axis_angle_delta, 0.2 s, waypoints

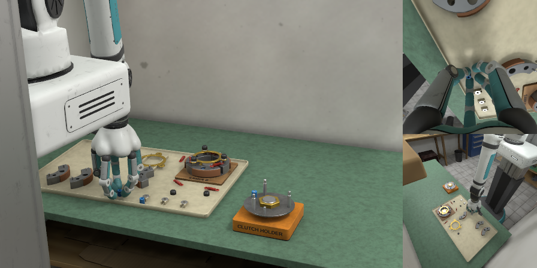R 471 185 23, -1 0 -100, 47 -88 0, 14, tips 0 -10 146, 19 -6 147, 10 15 147, -10 13 148, -28 -9 145. Base. Camera -559 -677 667, 79 49 -37, 52 -85 -2

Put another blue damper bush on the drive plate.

position: -0.1 -0.1 -0.1; rotation: -0.48 -0.35 0.81 0.1; gripper: 2.2; thumb: 0.0 -0.5 0.0; index: 0.2 -0.1 0.0; middle: 0.2 0.3 0.0; ring: -0.2 0.2 0.0; little: -1.4 -0.3 0.3
base: 0.0 0.0 0.0
